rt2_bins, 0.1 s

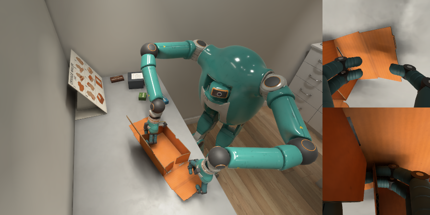R 553 -87 2, 30 1 -95, 27 96 9, 0, tips 0 -12 127, 12 5 126, -12 3 129. L 541 238 57, 6 -23 -97, 45 88 -18, 44, tips 0 31 131, 12 -31 131, -12 -30 130. Base. Camera 906 429 831, -48 -56 -68, -77 64 2

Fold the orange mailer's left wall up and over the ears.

0 128 128 128 128 128 128 255 128 128 128 128 128 128 128 128 128 129 134 122 123 129 127 166 128 129 127 128 128 128 128 128 128 128 128 128
